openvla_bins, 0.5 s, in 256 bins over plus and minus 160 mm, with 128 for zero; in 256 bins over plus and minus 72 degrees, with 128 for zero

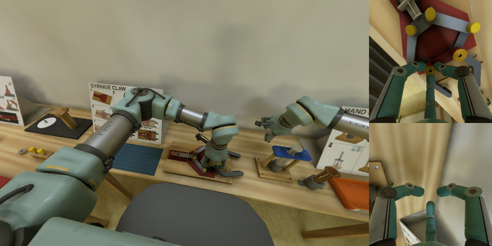R 413 42 607, 16 33 93, 55 -81 20, 29, tips 0 -22 133, 19 11 132, -19 11 133. L 124 182 558, 0 71 71, 22 -69 69, 18, tips 0 17 146, 15 -10 146, -14 -9 146. Base. Camera 580, 0 -71 -71

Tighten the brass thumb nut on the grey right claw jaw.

128 128 128 128 128 128 52 128 128 128 128 128 128 128 128 128 128 128 128 128 199 199 33 128 125 125 124 130 124 132 130 123 128 128 128
